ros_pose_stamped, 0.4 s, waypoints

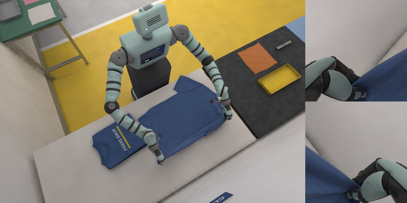R 729 -280 936, 46 -11 -88, 89 6 45, 0, tips 10 31 105, 18 39 104, 3 39 105. L 696 262 935, 42 -4 -91, -90 10 -42, 0, tips 12 -29 105, 18 -41 105, 4 -40 106. Base. Camera 727 -314 2051, -33 15 -93, 47 88 -3
right_pose: {position: {x: 0.7294, y: -0.2803, z: 0.9362}, orientation: {x: 0.673, y: 0.698, z: 0.123, w: 0.209}}
right_gripper: {position: 0.0000}
right_thumb: {thumb_x: 0.0099, thumb_y: 0.0313, thumb_z: 0.1050}
right_index: {index_x: 0.0180, index_y: 0.0388, index_z: 0.1043}
right_middle: {middle_x: 0.0030, middle_y: 0.0394, middle_z: 0.1050}
left_pose: {position: {x: 0.6963, y: 0.2622, z: 0.9351}, orientation: {x: -0.654, y: 0.726, z: -0.158, w: 0.144}}
left_gripper: {position: 0.0000}
left_thumb: {thumb_x: 0.0120, thumb_y: -0.0286, thumb_z: 0.1054}
left_index: {index_x: 0.0180, index_y: -0.0409, index_z: 0.1051}
left_middle: {middle_x: 0.0037, middle_y: -0.0400, middle_z: 0.1063}
base: {forward: 0.0000, left: 0.0000, turn_left: 0.000}

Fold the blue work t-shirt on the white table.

right_pose: {position: {x: 0.6946, y: -0.2810, z: 0.9267}, orientation: {x: 0.681, y: 0.688, z: 0.127, w: 0.215}}
right_thumb: {thumb_x: 0.0171, thumb_y: 0.0647, thumb_z: 0.0877}
right_index: {index_x: 0.0139, index_y: 0.0188, index_z: 0.0924}
right_middle: {middle_x: 0.0049, middle_y: 0.0287, middle_z: 0.0985}
left_pose: {position: {x: 0.6722, y: 0.2620, z: 0.9267}, orientation: {x: -0.656, y: 0.718, z: -0.168, w: 0.158}}
left_thumb: {thumb_x: 0.0168, thumb_y: -0.0636, thumb_z: 0.0875}
left_index: {index_x: 0.0153, index_y: -0.0204, index_z: 0.0936}
left_middle: {middle_x: 0.0052, middle_y: -0.0279, middle_z: 0.0984}
